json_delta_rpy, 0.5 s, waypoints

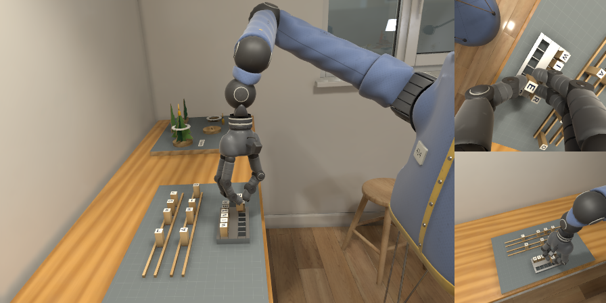R 589 -69 109, 4 15 -99, 87 47 11, 9, tips 0 -16 177, 15 13 177, -15 18 178. Base. Camera 559 710 543, 7 -93 -37, -100 -5 -6

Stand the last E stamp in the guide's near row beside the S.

{"arm": {"position": {"x": -3.6, "y": -5.3, "z": -16.3}, "rotation": {"roll": -0.3, "pitch": 0.7, "yaw": -3.5}, "grip": 0.00, "thumb": {"thumb_x": 0.0, "thumb_y": 2.7, "thumb_z": -0.9}, "index": {"index_x": 0.0, "index_y": -0.2, "index_z": -0.1}, "middle": {"middle_x": 0.0, "middle_y": -4.1, "middle_z": -1.2}}, "base": {"forward": -0.1, "left": -0.1, "turn_left": 0.0}}
